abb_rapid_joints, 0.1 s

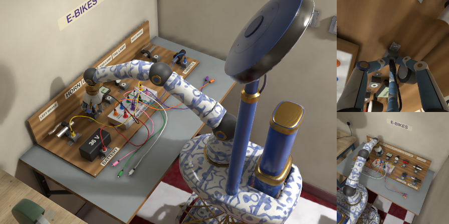R joints -5 53 12 60 -17 57 20, 703 103 57, 21 -5 -98, 98 0 21, 20, tips 0 -18 146, 16 9 147, -16 9 147. Torso joints 505. Base. Camera -315 997 1387, 38 -58 -72, -84 -54 -1
MoveAbsJ [-5.3,52.7,11.6,60.2,-16.9,57.3,19.7], vmax, fine, tool0;
g_MoveTo 20.5;
Set_thumb [0.0,-18.1,146.5];
Set_index [15.5,8.9,146.8];
Set_middle [-16.2,9.4,146.9];
Set_torso [505.0];
Set_base [0.0,0.0,0.0];

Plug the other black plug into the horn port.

MoveAbsJ [-4.5,48.6,11.3,68.4,-17.5,48.5,20.8], vmax, fine, tool0;
g_MoveTo 21.0;
Set_thumb [0.0,-19.2,146.7];
Set_index [15.9,9.2,146.9];
Set_middle [-16.2,9.2,146.8];
